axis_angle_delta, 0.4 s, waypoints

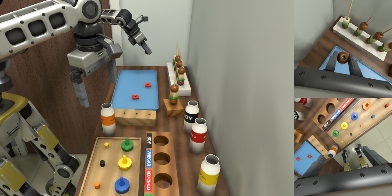R 497 -100 261, 1 9 -100, -24 -97 -9, 110. L 474 506 152, 46 33 -82, 58 -82 0, 31. Base. Camera 743 -558 551, -21 82 -53, 97 25 0

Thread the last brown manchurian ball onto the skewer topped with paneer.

right position: 0.0 0.0 0.0
left position: 12.0 9.4 5.8; rotation: 0.33 -0.19 -0.92 1.1; gripper: 2.8
